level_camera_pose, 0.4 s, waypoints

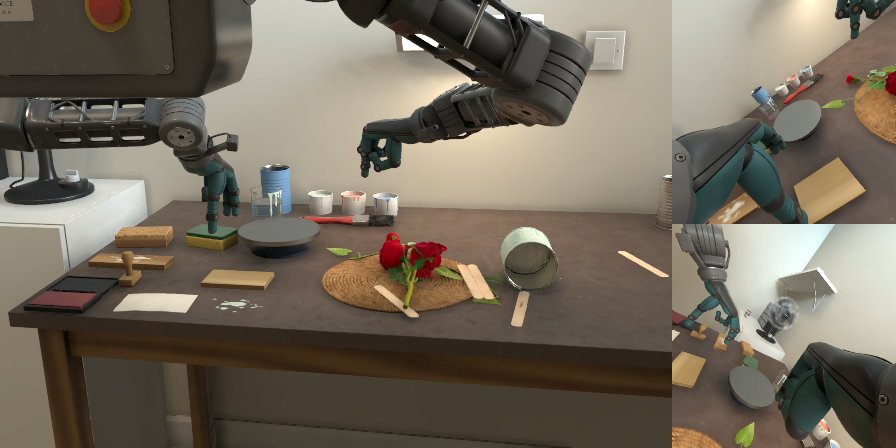R 52 317 1370, -36 89 27, -72 -45 52, 0, tips 21 44 80, 18 47 124, 6 43 75, -10 40 66. L -215 379 1293, 1 100 1, -18 1 -98, 87, tips 15 4 125, 24 -97 125, 7 -98 125, -10 -40 66. Base. Camera 502, -1 29 96, 100 2 0
R513579593464589527428455552000t500500500i500500500m500500500r500500500 L446595573501600501482501402087t500500500i500500500m500500500r500500500 B500500500

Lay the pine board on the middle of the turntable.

R513586593i499501500 L446601573501600501482501402087r500500499
